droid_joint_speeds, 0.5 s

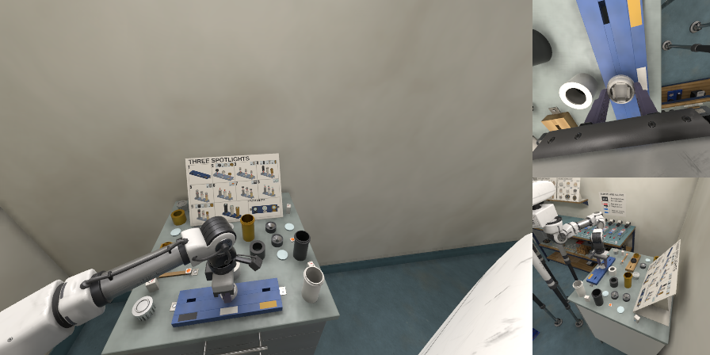R joints -54 93 86 140 -94 -91 25, 539 -82 952, 1 1 -100, -93 36 -1, 44. Torso joints 670. Base. Camera 244 -43 1487, 75 -42 -51, -49 -87 0

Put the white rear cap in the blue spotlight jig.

[-0.01, 0.05, -0.14, 0.02, -0.10, -0.05, -0.03, 0.69, 0.001, 0.000, 0.000, 0.000]
